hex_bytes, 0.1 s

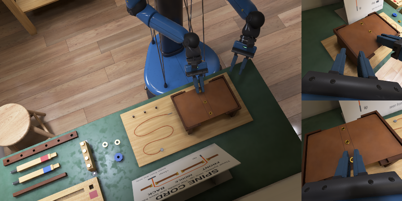R 95 1243 546, 16 59 -79, -98 0 -19, 13. L 254 1190 608, -33 60 -73, -91 -2 41, 30. Base. Camera 1375, -10 92 37, 99 10 0

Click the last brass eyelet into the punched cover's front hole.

8008008007F6806805B37800800800800800800AD3800800800
